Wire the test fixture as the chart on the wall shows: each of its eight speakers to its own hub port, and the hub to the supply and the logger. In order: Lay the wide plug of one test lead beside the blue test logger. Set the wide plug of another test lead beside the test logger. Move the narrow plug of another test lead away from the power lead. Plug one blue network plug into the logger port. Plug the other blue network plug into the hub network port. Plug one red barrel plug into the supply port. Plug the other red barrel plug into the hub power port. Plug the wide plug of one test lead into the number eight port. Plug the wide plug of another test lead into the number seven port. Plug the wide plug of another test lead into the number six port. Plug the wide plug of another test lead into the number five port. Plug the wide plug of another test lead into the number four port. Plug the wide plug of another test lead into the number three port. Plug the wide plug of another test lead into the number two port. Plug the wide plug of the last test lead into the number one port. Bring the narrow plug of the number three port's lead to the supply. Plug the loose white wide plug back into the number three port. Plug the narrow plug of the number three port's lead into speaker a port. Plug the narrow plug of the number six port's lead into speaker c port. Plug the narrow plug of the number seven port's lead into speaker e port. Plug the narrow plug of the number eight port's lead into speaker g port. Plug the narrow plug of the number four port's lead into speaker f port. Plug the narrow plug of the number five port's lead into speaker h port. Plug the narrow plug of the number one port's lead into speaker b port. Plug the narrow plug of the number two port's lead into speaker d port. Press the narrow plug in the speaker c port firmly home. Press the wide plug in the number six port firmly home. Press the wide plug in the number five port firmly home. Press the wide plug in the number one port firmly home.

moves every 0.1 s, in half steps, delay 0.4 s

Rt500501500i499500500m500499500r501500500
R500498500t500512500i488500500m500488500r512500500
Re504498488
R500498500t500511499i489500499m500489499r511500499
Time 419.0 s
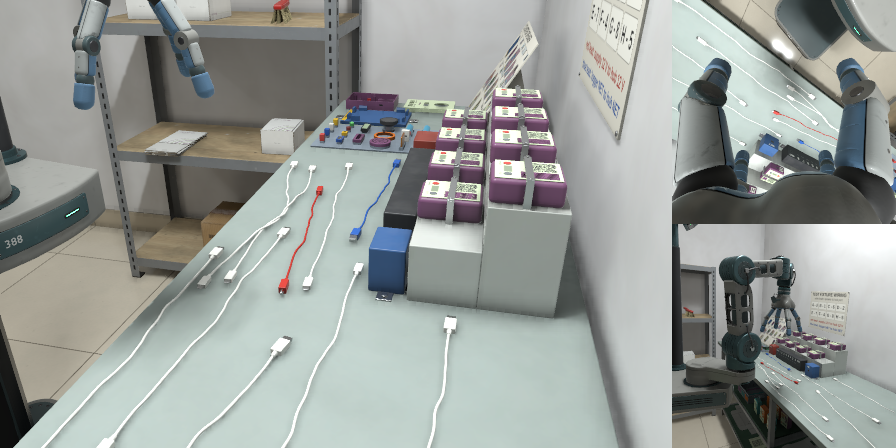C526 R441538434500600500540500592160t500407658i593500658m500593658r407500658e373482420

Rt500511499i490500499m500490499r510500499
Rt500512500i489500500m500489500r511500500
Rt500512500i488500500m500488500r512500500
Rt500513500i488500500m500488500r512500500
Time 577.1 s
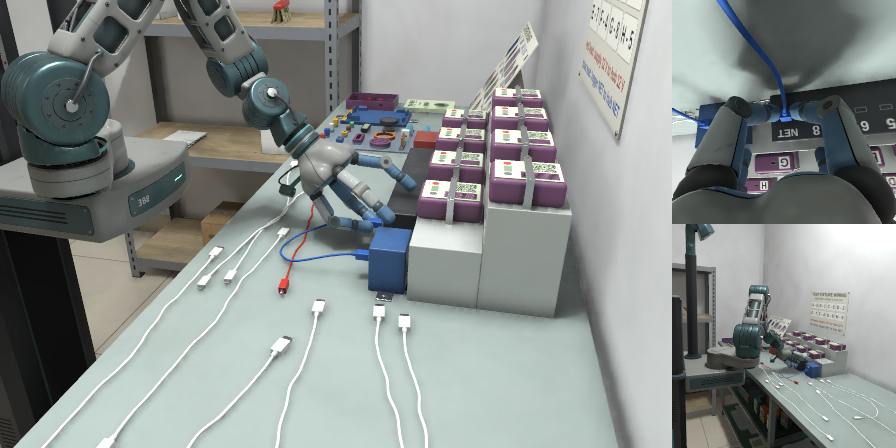C526 R517606476569569477571444542087t500477655i524500656m500583658r413500657e441501480

Rt500504503
Rt500503502i498500501
hold
hold
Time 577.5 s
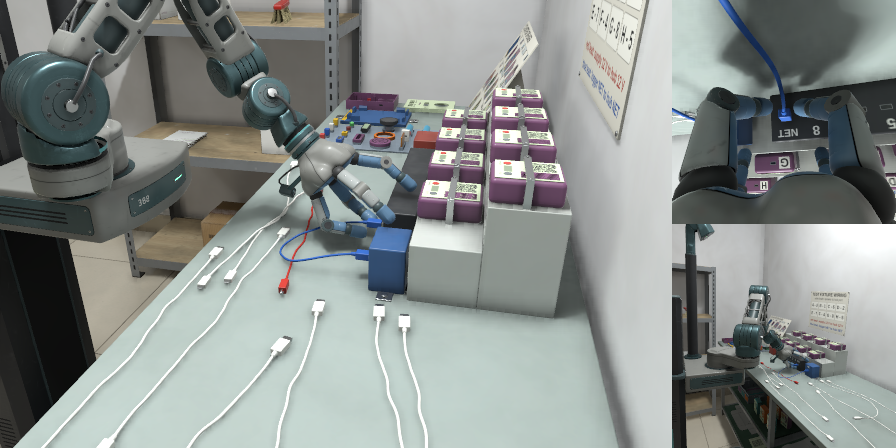C526 R517606476569569477571444542096t500468655i530500656m500583658r413500657e441501480

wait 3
R495500502499498502500
R489500503496494503500
R487500504496490503500
R486500506494484504500
R484498505493482505500
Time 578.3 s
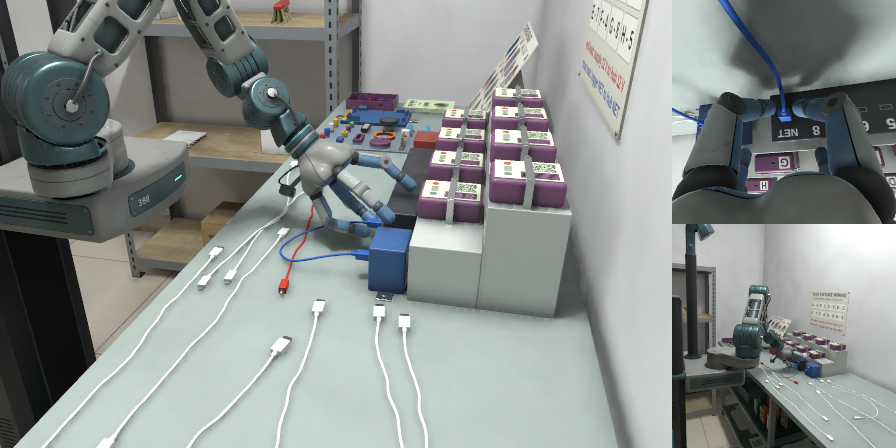C526 R517606476569569477571444542092t500472657i528500657m500583658r413500657e441501480

R487498504494484504500
R492500503495490502500
hold
hold
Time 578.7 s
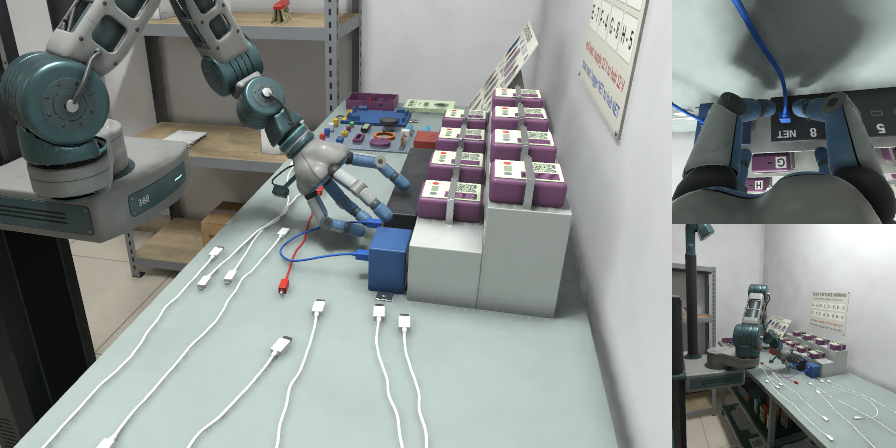C526 R514606478569570480568447551092t500472657i528500657m500583658r413500657e439499479

hold
Rt500512501i493500501
hold
Rt500511500i493500501
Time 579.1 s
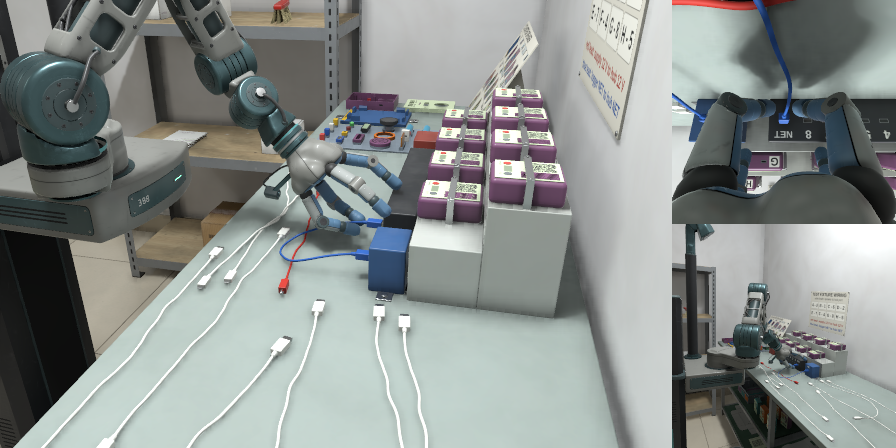C526 R512606478569570482565450557092t500472657i528500657m500583658r413500657e438498479

Ri492500500
Rt500503499i492500499
hold
hold
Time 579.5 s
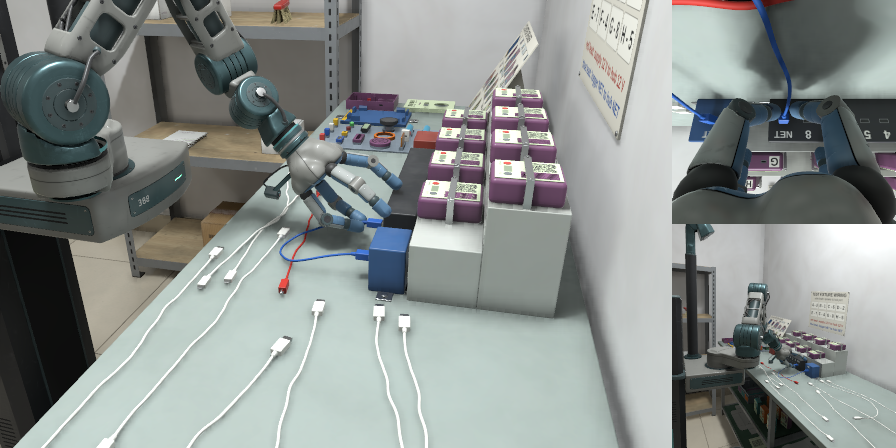C526 R512606478569570482565450557081t500482658i523500658m500583658r413500657e438498479

Rt500501499
Rt500502499
hold
hold
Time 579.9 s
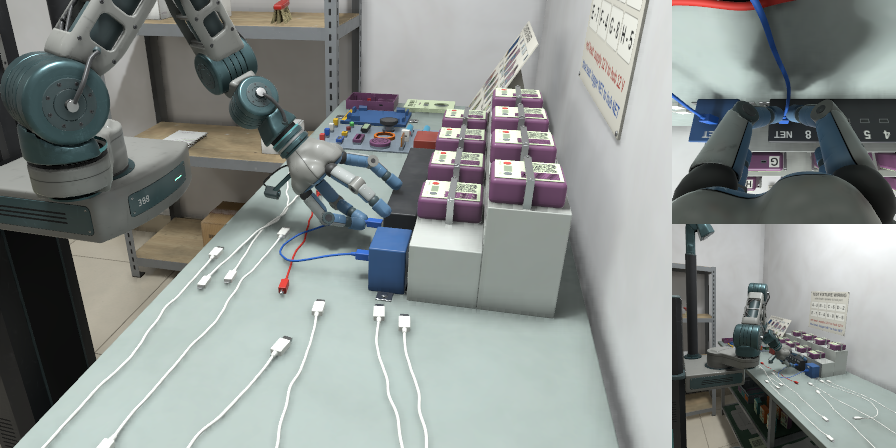C526 R512606478569570482566450556078t500486658i517500658m500583658r413500657e438498479

R503500499i496500499
R505500498t500502500i494500498
R510500498i491500497
R513500496i490500496
R518500496i488500495
R521498495t500503498i488500493
R521498495t500504497i487500493
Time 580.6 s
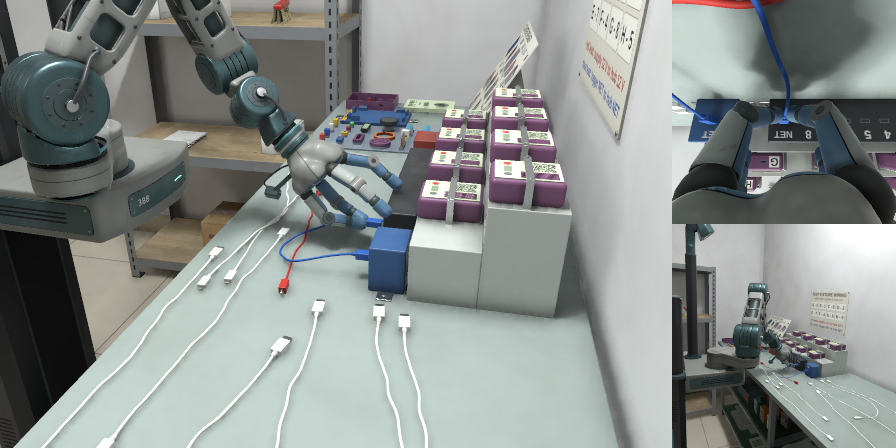C526 R513606478569570482566450556078t500486658i516500658m500583658r413500657e439498479

R521498495t500505497
hold
hold
hold
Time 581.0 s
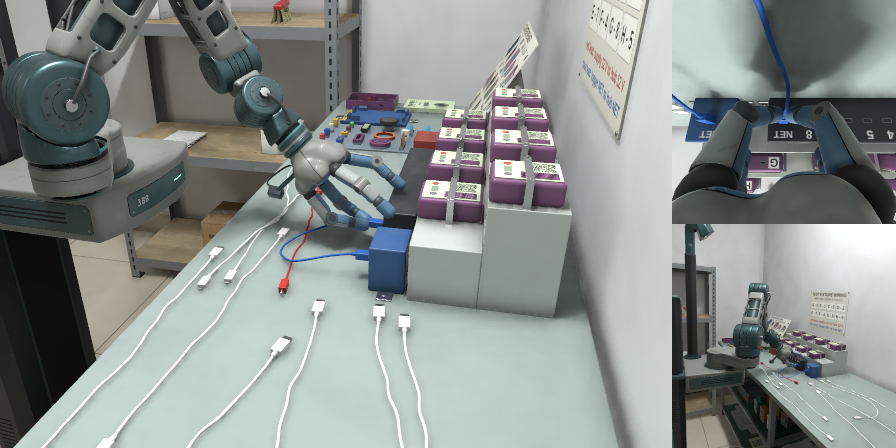C526 R514606478568571482566450556079t500485658i514500658m500583658r413500657e440498478

R513498497
R510498498
R505498498
R502498501
R499500502
R497500501
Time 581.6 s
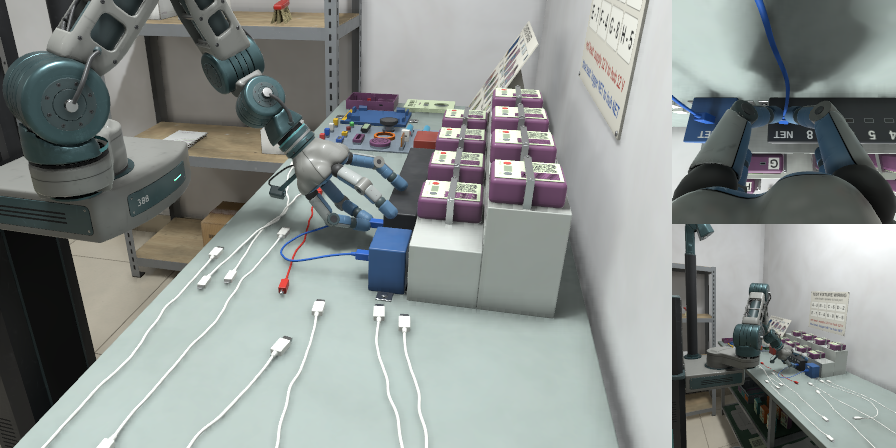C526 R515606478568571482566451557079t500485657i514500658m500583658r413500657e440498478

hold
hold
hold
hold
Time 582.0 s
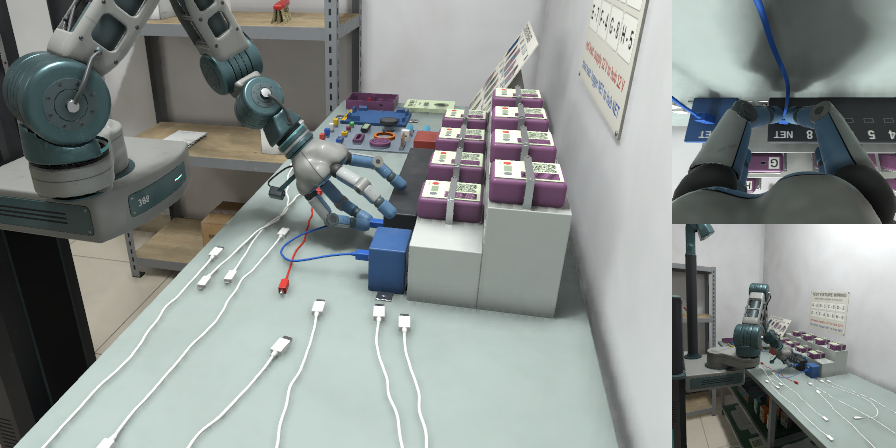C526 R514606478569570482566450556078t500485657i513500657m500583658r413500657e440498479

R497498501
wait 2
Rt500490500i507500500
Rt500490498
Rt500490497i507500499
Rt500494500i507500500
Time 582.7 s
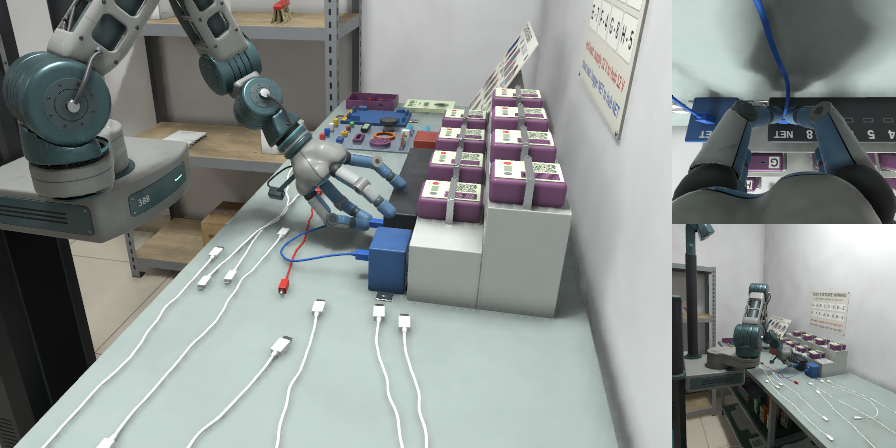C526 R514606478569570482565450556078t500485657i513500657m500583658r413500657e440499479

Rt500499501i506500500
Rt500502502
Ri501500500
hold
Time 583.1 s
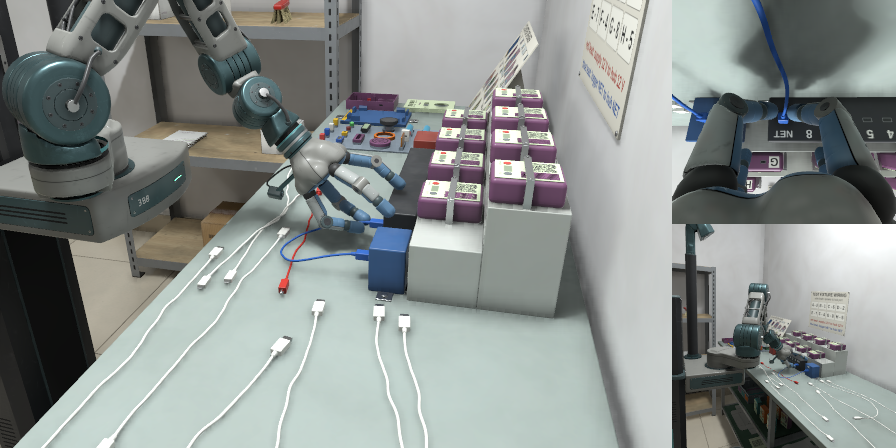C526 R514606478569570482565450556089t500475655i520500657m500583658r413500657e439498479

hold
hold
hold
hold
R502500501
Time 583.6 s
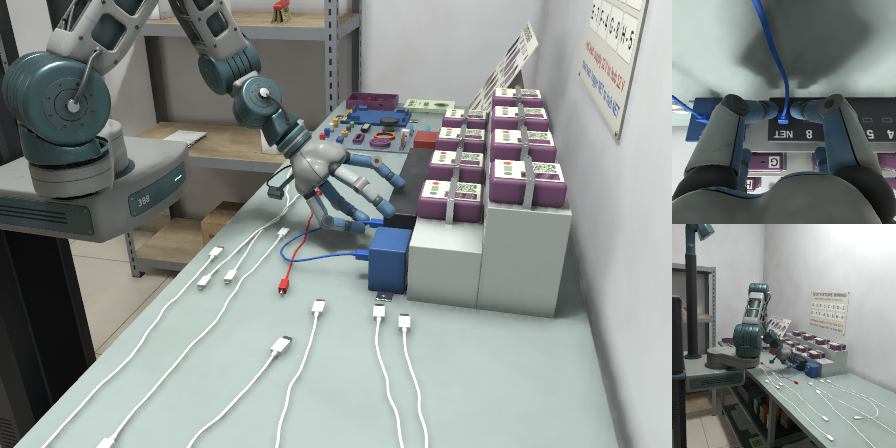C526 R514606478569570482565450556088t500476657i524500657m500583658r413500657e439498479

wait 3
R498494499
R496488500
R496478500503498508500
R498472499505500516500
R505468498508500529500
R510466498509500540500
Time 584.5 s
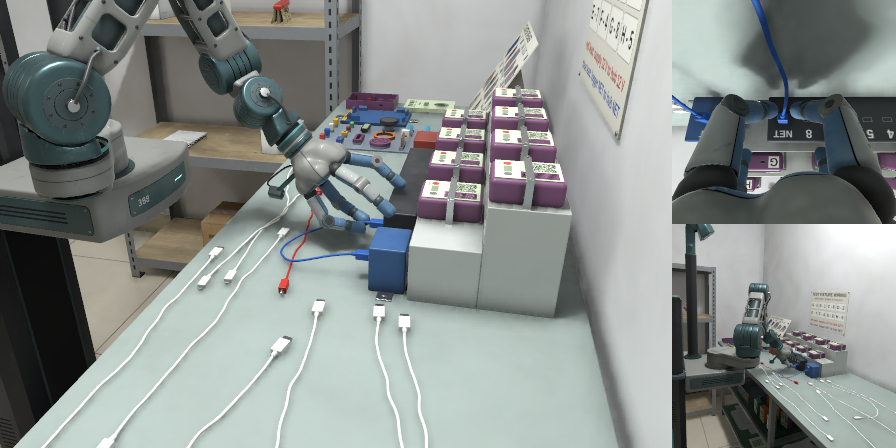C526 R514606478569570482565450556088t500476657i524500657m500583658r413500657e439498479

R515466497510500546500
R515468497512500547500
R513476497510500537500
R508484497506500523500
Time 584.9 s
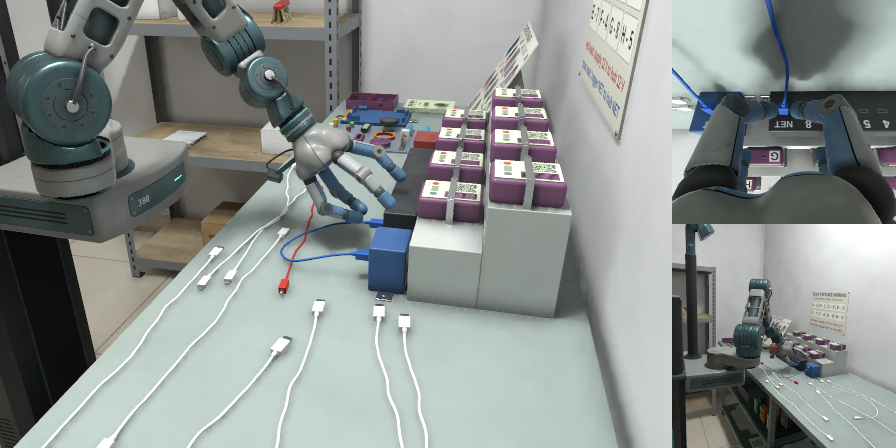C526 R513601478561578485571456555088t500476657i524500657m500583658r413500657e436492472

R504492497503500513500
R502498501
hold
hold
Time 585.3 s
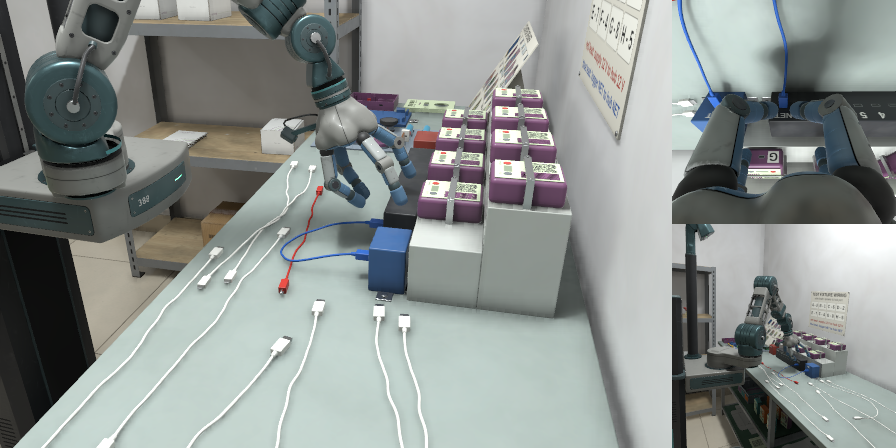C526 R515595478534594491581475553088t500476657i524500657m500583658r413500657e439490464

R494498515501494498500t500503500i497500500m500495499r506500500
R487498529501488498500m500489499r513500500
R478498547499478497500m500489499r512500500
R474498556499470497500m500488500r512500500
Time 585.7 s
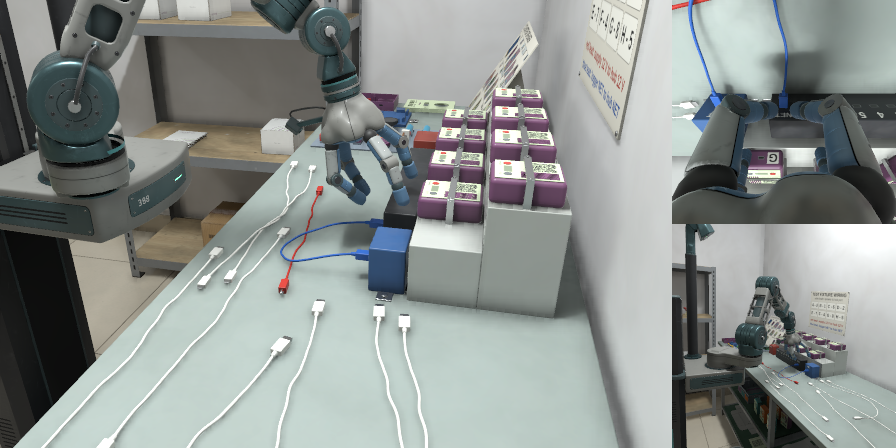C526 R516594477529595492583479552088t500476657i524500657m500583658r413500657e441490464

R476498555499464497500m500487500r512500500
R478498547501462498500m500487500r512500500e482498500
R481500542501460498500m500487500r512500500e481504497
R482500540502462496500m500488500r512500500e487500498
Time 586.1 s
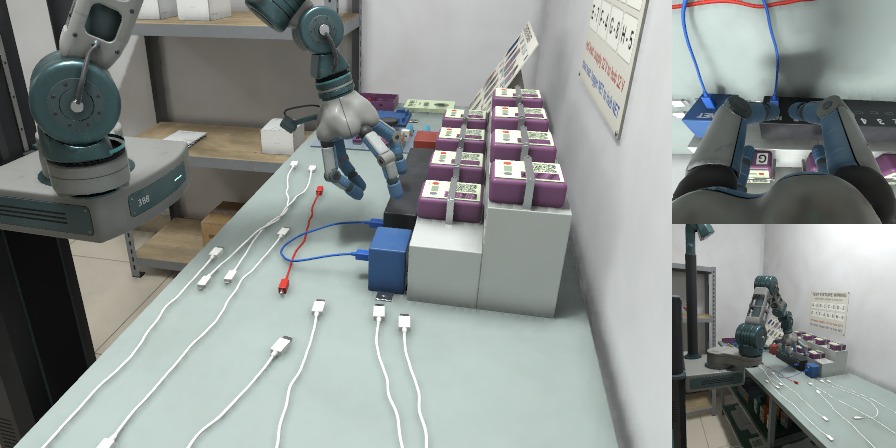C526 R513594483531595495577478560076t500479657i522500657m500574657r424500657e439489465

R483500538502462496500m500488500r512500500
R485500537501462498500i500500501m500488500r512500500
R484500537501462498500m500488500r512500500
R483500538502460496500m500488500r512500500
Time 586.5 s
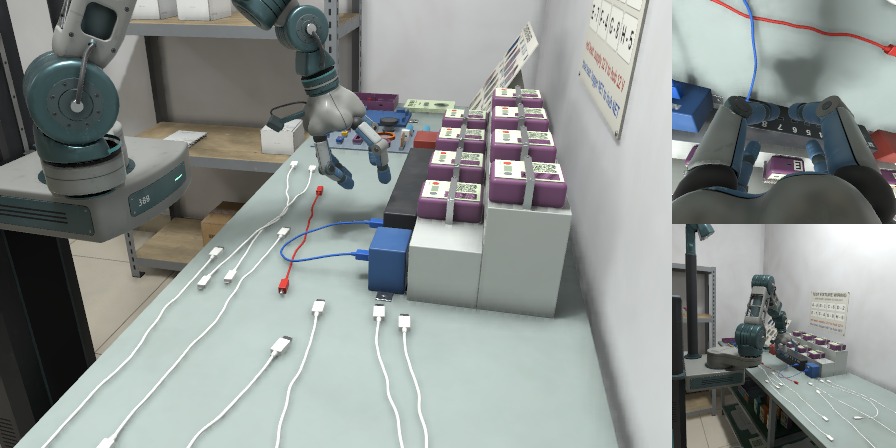C526 R508593495533594505555477581059t500479657i521500657m500557657r439500658e435489466

R484500539502460496500m500488500r512500500
R484500537504462497500m500488500r512500500
R484500537504462497500m500488500r512500500
R484500537503462499500m500488500r513500500
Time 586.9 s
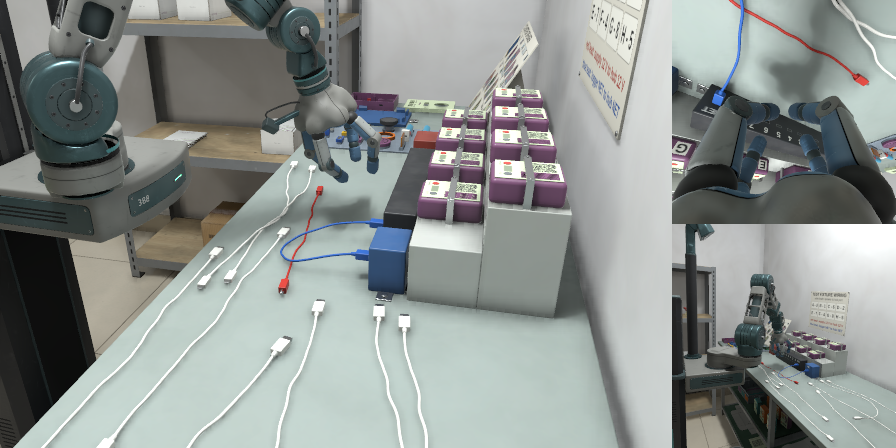C526 R505593504532594515529475592045t500479657i521500658m500543657r454500658e434488466

R484500539503462499500m500495500r512500500
R484500539504462497500m500495500r506500500
R485500537504462497500i499500499m500499499r501500499
R485502537503462499500i500500499m500497500r503500500
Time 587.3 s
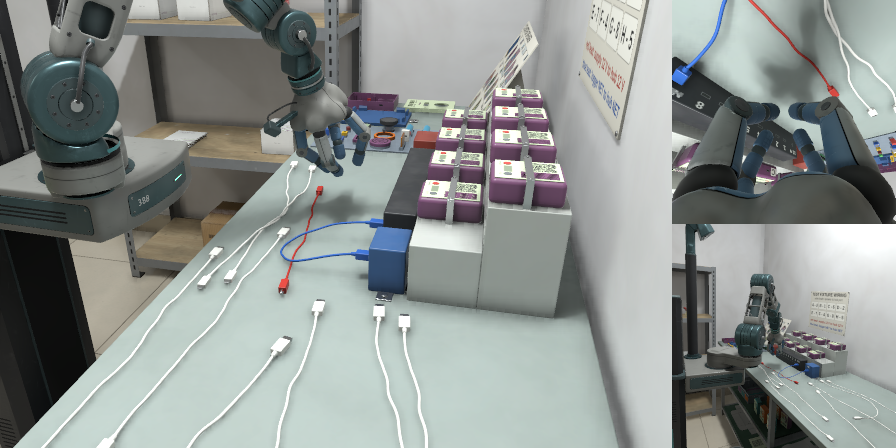C526 R501593512528593525501474596030t500479657i521500658m500528657r468500658e435488466

R484510541503460499500
R482518545503462499500i501500500
R481526546503464499500
R481530546503466499500
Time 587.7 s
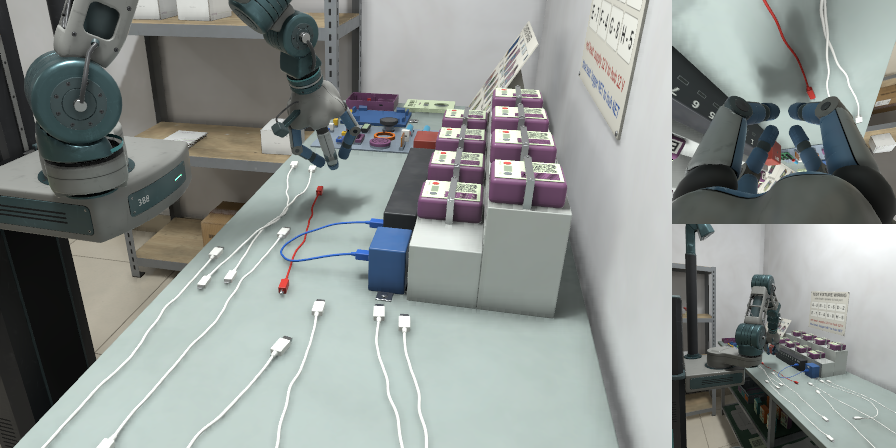C526 R497593521521592534473472592025t500479657i521500657m500523657r476500657e438489467

R486524536503474499500
R491516522503484499500
R495508509503492499500
hold
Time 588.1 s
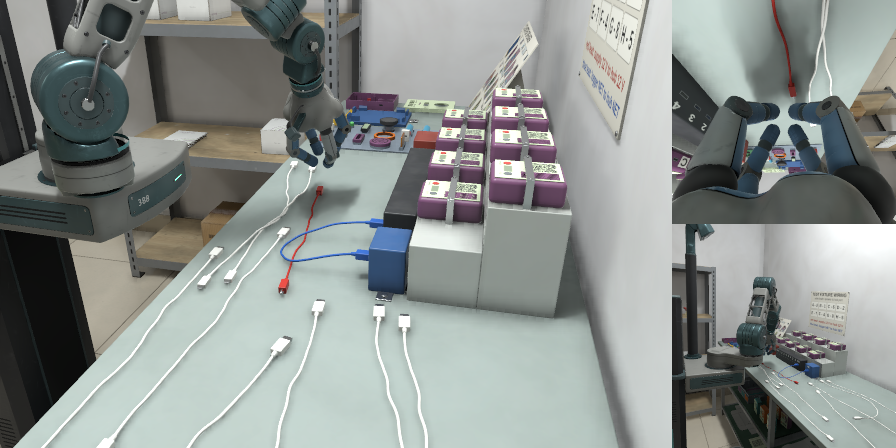C526 R494597529512591539451471582023t500479657i521500657m500521657r479500658e442491471

R500500500
hold
hold
R500506500
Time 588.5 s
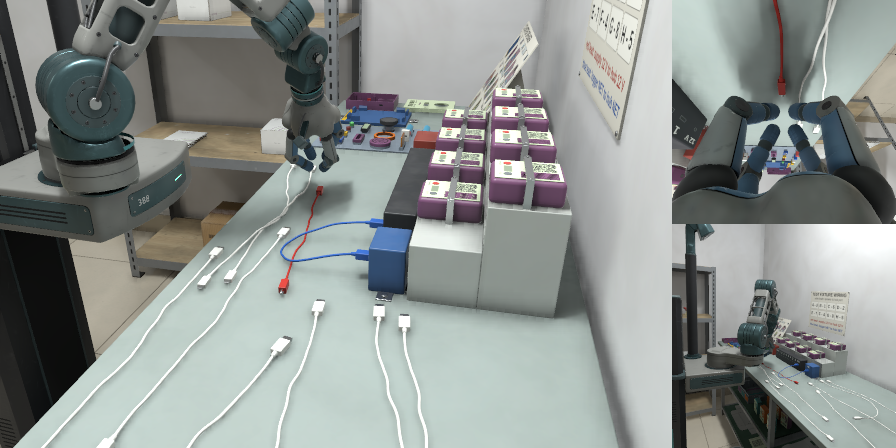C526 R491601535507590542440470574023t500479657i521500657m500521657r479500658e446493474

R502514501499498497500
R504524500498496495500
R503532499496496494500e505520512
R502534501498496495500e510522512
R500532500
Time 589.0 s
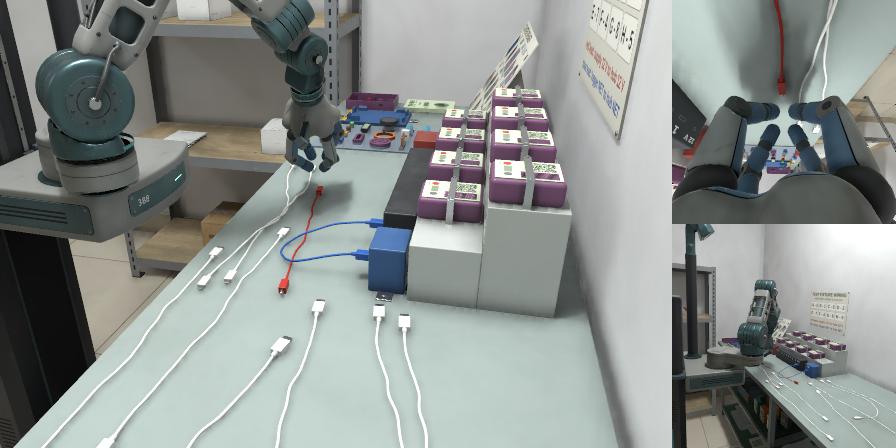C526 R491601535507590542440470574023t500479657i521500657m500521657r479500658e446494474

R502526501
R500518500
R500510500
R500506500
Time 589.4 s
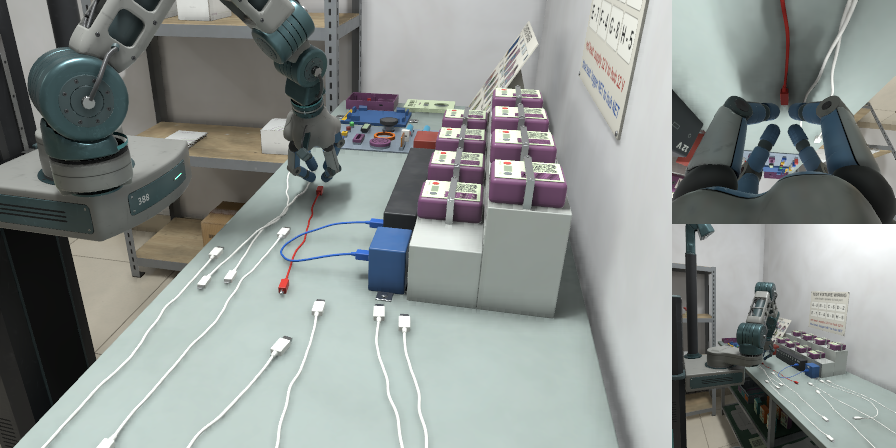C526 R492607535509591541437473573023t500479657i521500657m500521657r479500658e448497476

hold
hold
hold
Rt500504501i496500501m500495500r506500500
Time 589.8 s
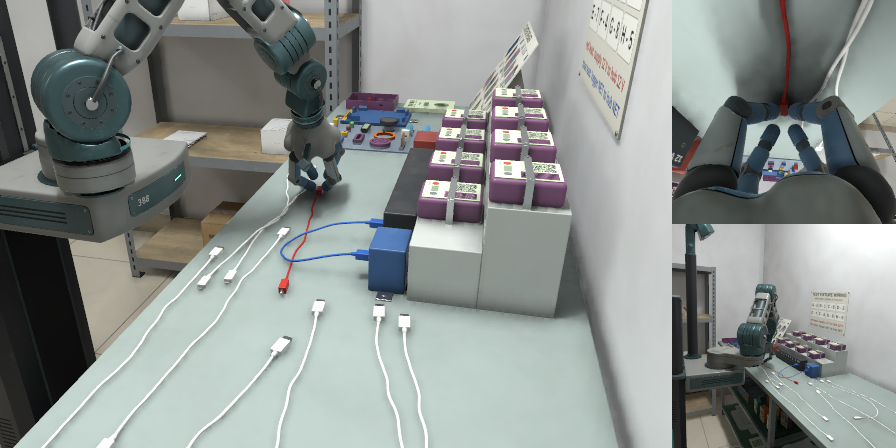C526 R492612535510591541437474573023t500479657i521500657m500521657r479500658e450499478

hold
Rt500505500i495500500m500495500r506500500
Rt500506500i494500500m500495500r506500500
Rt500506500i494500500m500495500r506500500
Rt500506500i494500500m500495500r506500500
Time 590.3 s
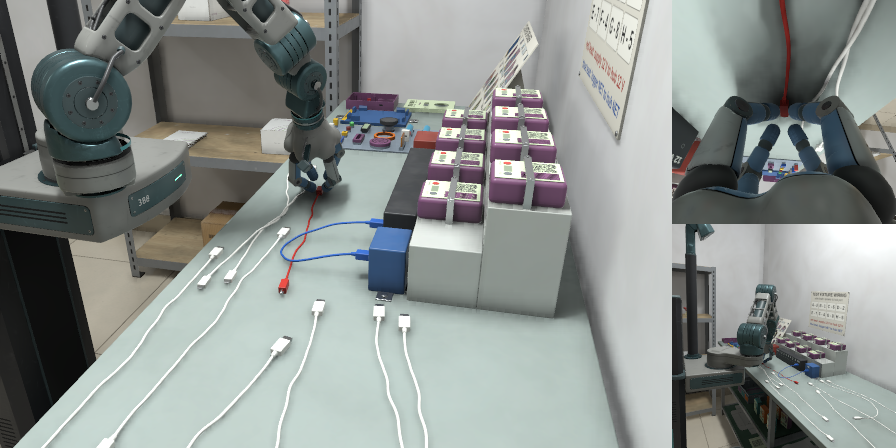C526 R492612535510591541437474573021t500480657i521500657m500520657r480500658e450499478

Rt500501499i494500499m500495500r506500499
Ri498500499m500494500r506500499
Rm500493499
Rt500507497i493500496m500494496r507500496
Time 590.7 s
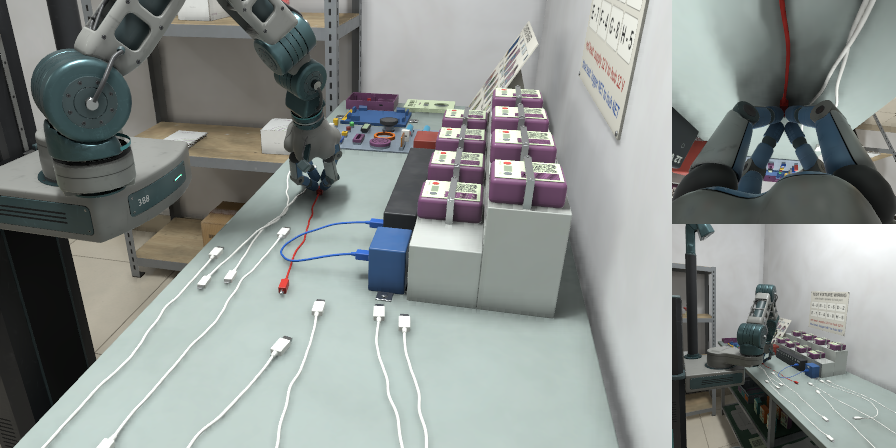C526 R492612535510591541437474573007t500487659i514500658m500513658r488500658e450499478

Rt500510496i488500494m500490493r512500493
Rt500512495i484500492m500487491r515500491
hold
hold
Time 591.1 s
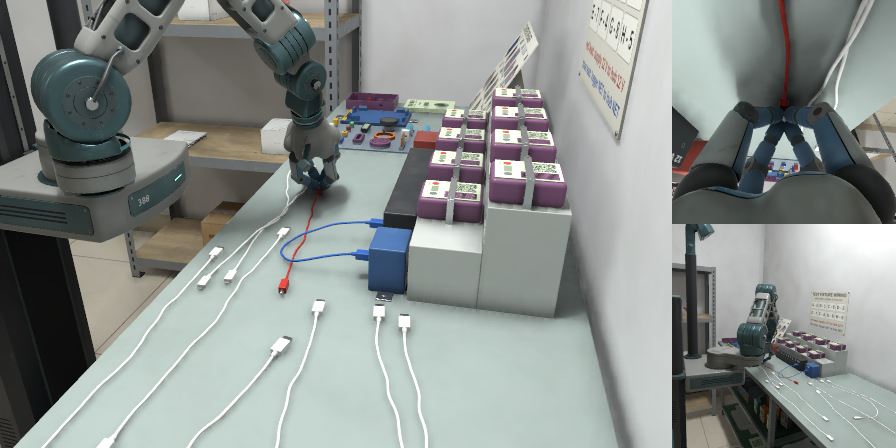C526 R492612535510591541437474573006t500486658i514500658m500511659r490500660e450499478

R500500500
R500494500
R500484500
R501472503
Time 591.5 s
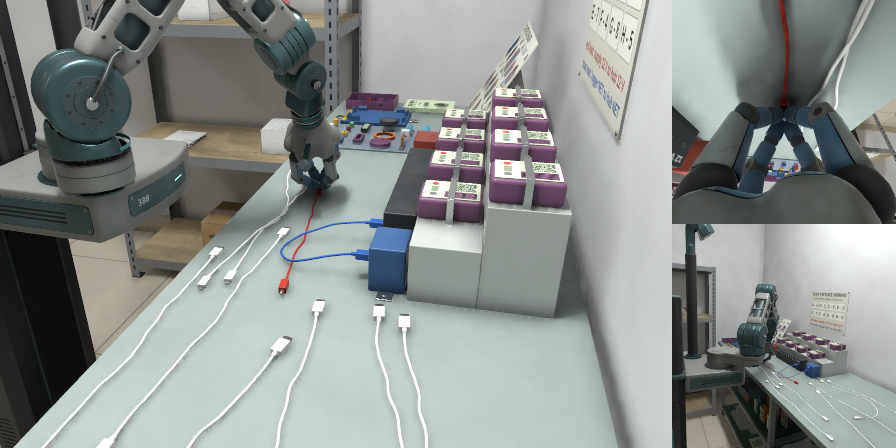C526 R492612535510591541437474573005t500487659i514500658m500510657r491500658e450499478

R504464509500506500500
R507462517500512500500
R511468531500520500500
R518474543501530503500
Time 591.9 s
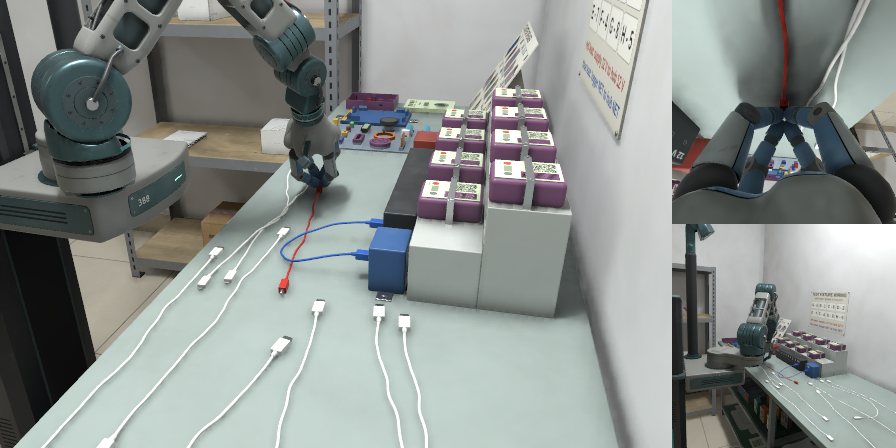C526 R492609535510591541437474573004t500487659i514500659m500510657r491500658e449497477

R521480551500536504500
R522482554501538503500
R521484556502538501500
R523484557501538503500
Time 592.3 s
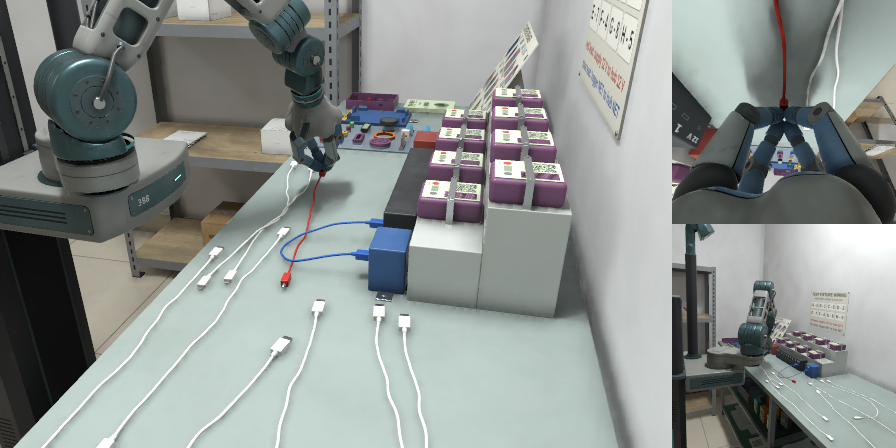C526 R494602540514590540445473579004t500487659i514500659m500510657r491500658e446495477

R524482555501538503500
R528480550501538503500
R538478544499538502500
R551474537498538504500
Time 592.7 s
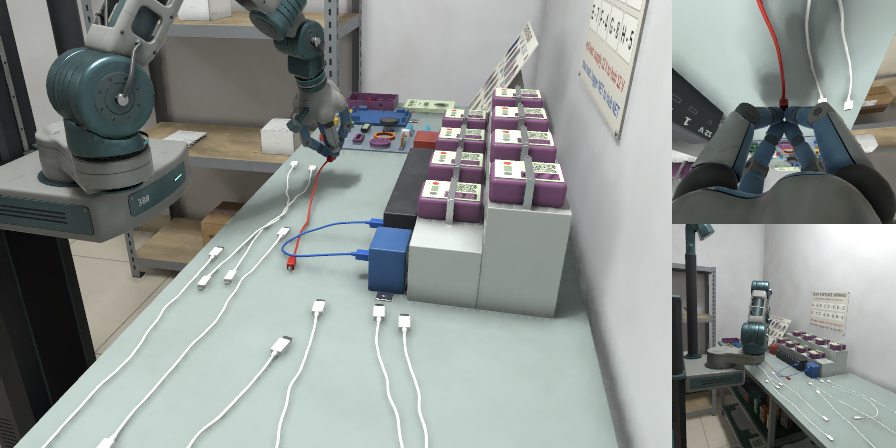C526 R500598553523591535474471592004t500487658i514500659m500510657r491500658e447495487

R557474529495536506500
R554476521494536508500
R547480517494538508500
R538486513494538508500
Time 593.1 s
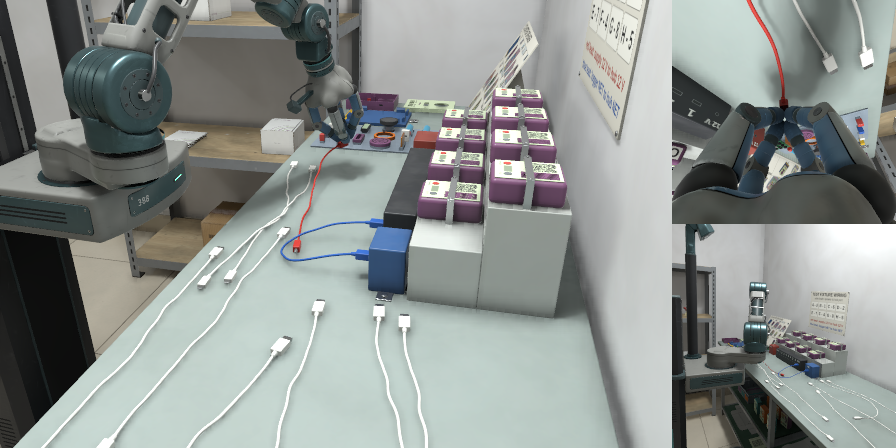C526 R508593562530592527501471596004t500488658i514500659m500510657r491500658e450497496

R535488511496536507500e524522537
R533490510496536507500
R533490510497536510500t500509495i486500492m500489494r512500493
R532490512497536510500t500508496i487500493m500491495r511500494
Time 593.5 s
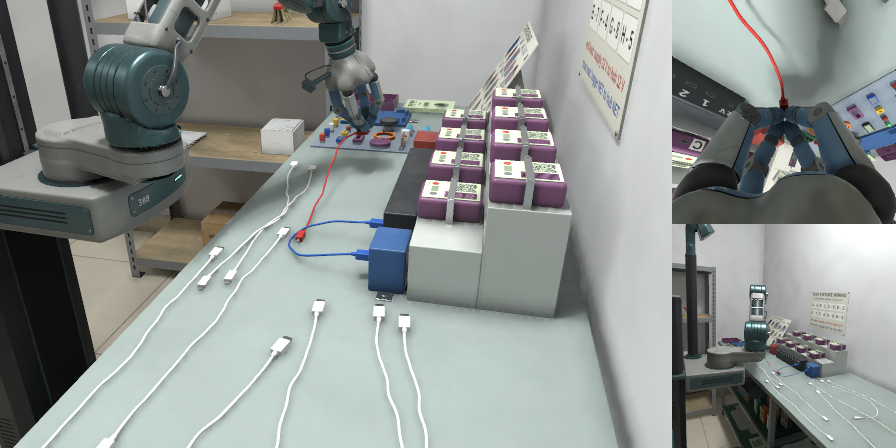C526 R517589565529594516526476594003t500488658i514500659m500510657r491500658e455499503

R535492511497538510500t500506497i491500495m500494497r507500496
R537492512498538508500
R543494513500536509500m500494497
R549498514500536509500i490500496m500493497r508500496
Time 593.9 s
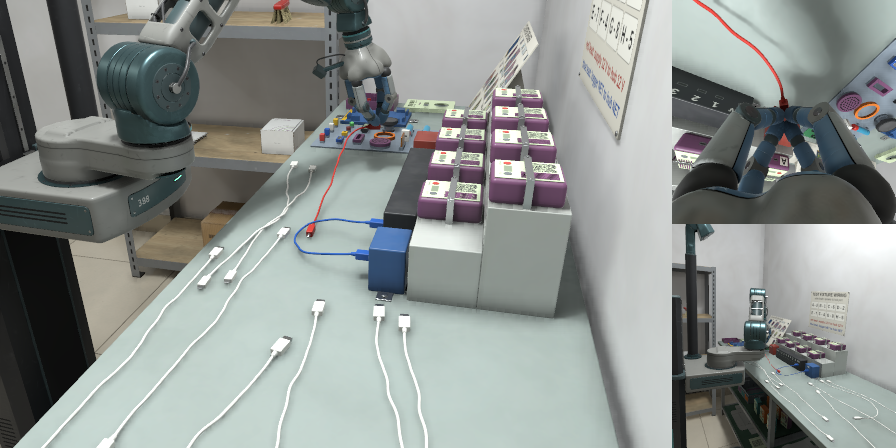C526 R525587568525597505554482582003t500488658i514500659m500510657r491500658e463505513

R553504511500532509500m500494497
R550512512501526507500m500493496
R545520505501518503500t500507497i489500494m500492496r509500495
R538526497502510501500t500506497i490500495m500493497r508500496
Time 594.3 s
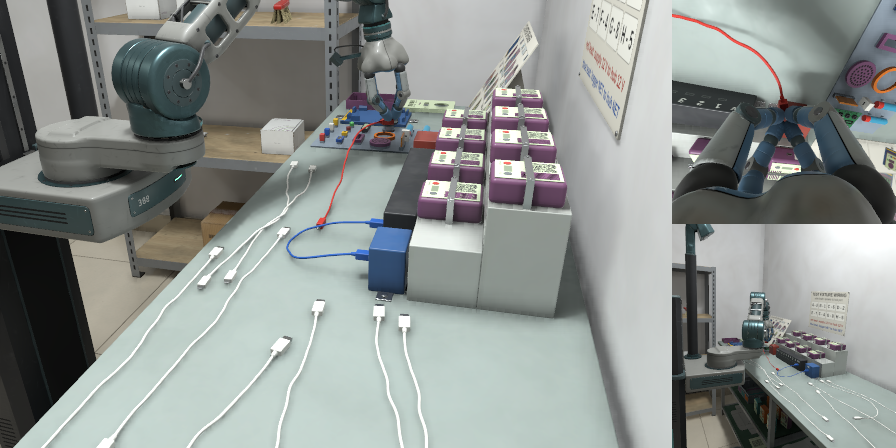C526 R534585570518598498576487564004t500488658i515500659m500511658r490500658e471511523

R527528496t500507497i488500494m500492496r509500495
R517524497t500506497i490500495m500493497r508500496
R507518499m500494497
R503512499500500500500
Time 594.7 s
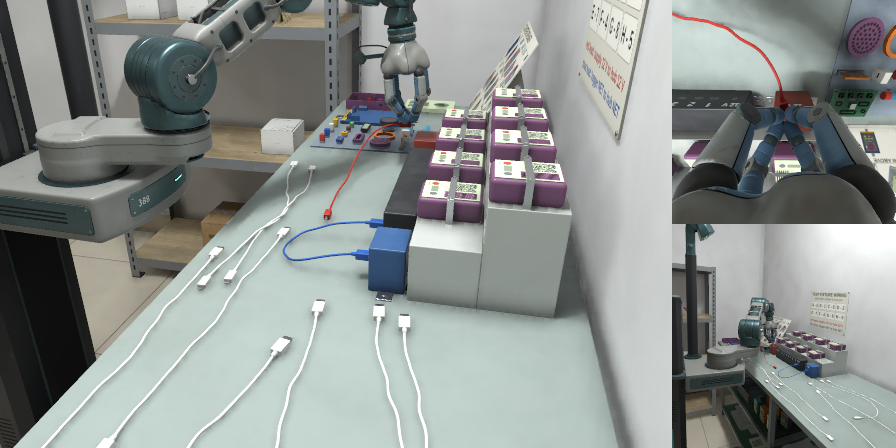C526 R543589571514599497585490553004t500488658i514500659m500511658r490500658e477517530

R501508498
R500506500
R501506498t500507497i489500495m500492496
Rt500508496i488500494m500491495r510500495
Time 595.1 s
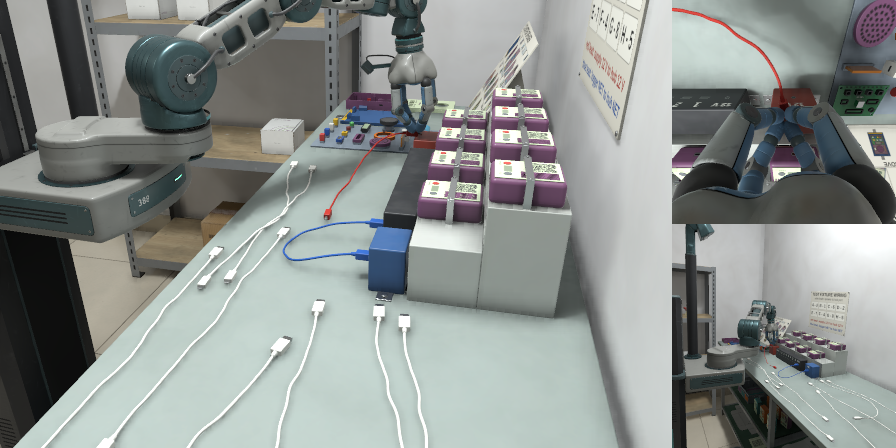C526 R546594571513599497585490552004t500488658i514500659m500511658r490500658e480522531

Ri487500494m500490495r511500494
Rt500509495i485500492m500489494r512500493
Rt500510495i484500492m500488493r514500492
Rt500497500i502500500
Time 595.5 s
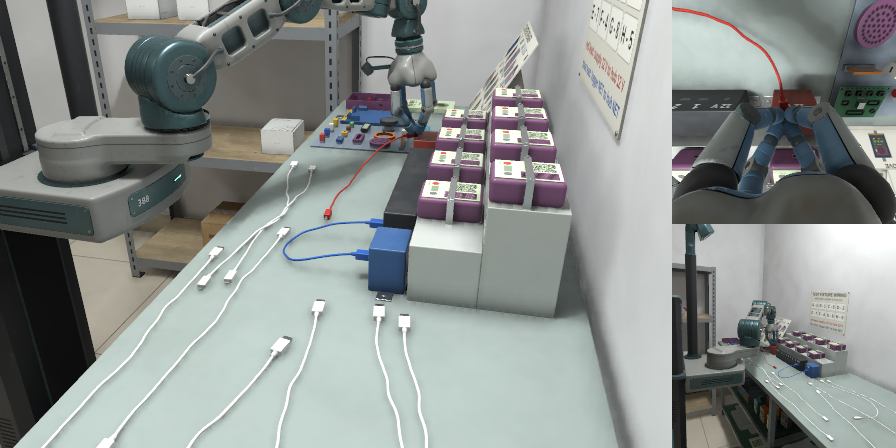C526 R546594571513599497585490552004t500488658i514500659m500511658r490500658e480522530

hold
hold
Rt500497500i502500500
Rt500497500i502500500r513500493
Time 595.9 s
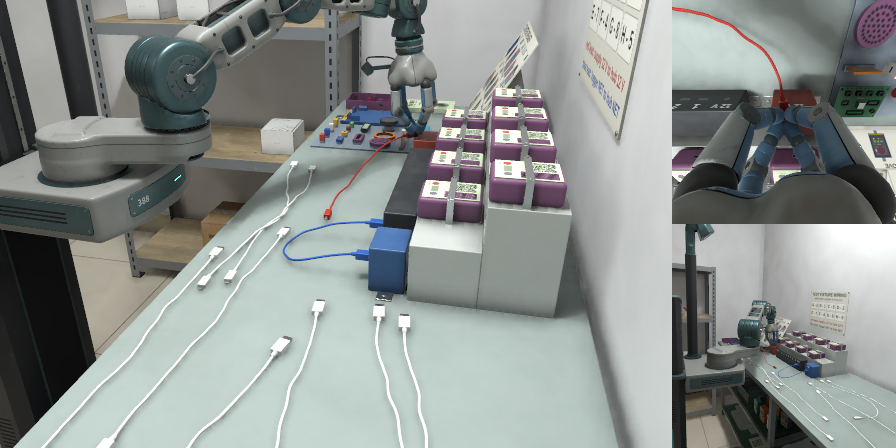C526 R546594571513599497585490552004t500488658i514500659m500510657r491500658e480522530

Rt500497500i502500500
Rt500497500i502500500
Rt500497500i502500500
Rt500497500i502500500
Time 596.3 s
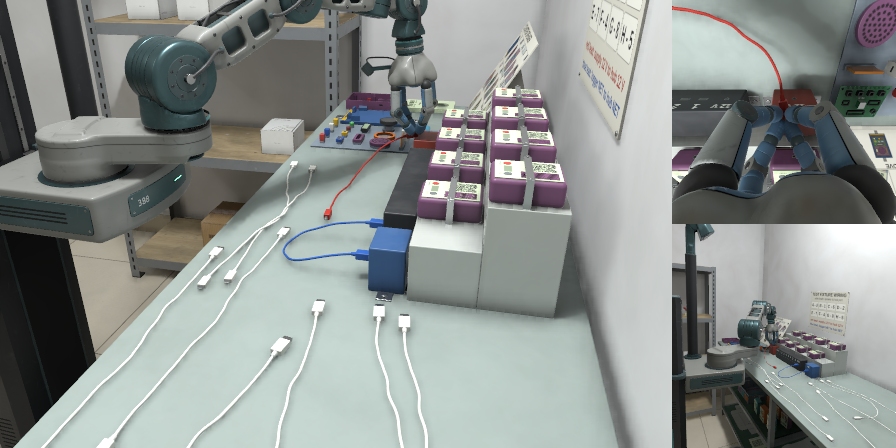C526 R546594571513599497585490552007t500484658i515500658m500510657r491500658e480522530

Rt500497500i502500500
Rt500497499i503500500
Rt500497500
Rt500496500i504500501
Ri505500502
R499500502499500497500i504500501
